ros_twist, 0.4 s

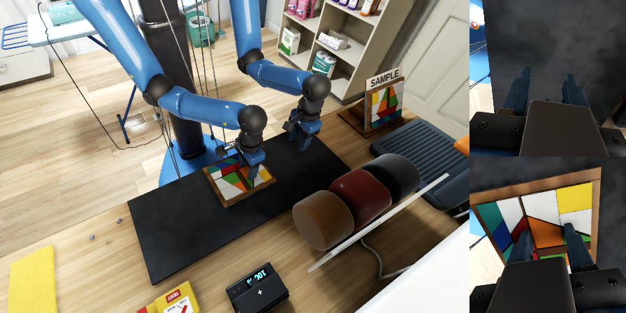R 489 31 823, 0 0 -100, 100 0 0, 46. L 488 233 846, 0 0 -100, 100 0 0, 46. Base. Camera 836 -210 1449, -53 29 -80, 48 88 0

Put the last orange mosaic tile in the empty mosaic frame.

right_twist: {linear: {x: -0.001, y: -0.005, z: 0.031}, angular: {x: 0.00, y: 0.00, z: 0.00}}
right_gripper: {position: 0.060}
left_twist: {linear: {x: 0.000, y: 0.000, z: 0.000}, angular: {x: 0.00, y: 0.00, z: 0.00}}
left_gripper: {position: 0.046}
cmd_vel: {linear: {x: 0.000, y: 0.000}, angular: {z: 0.000}}
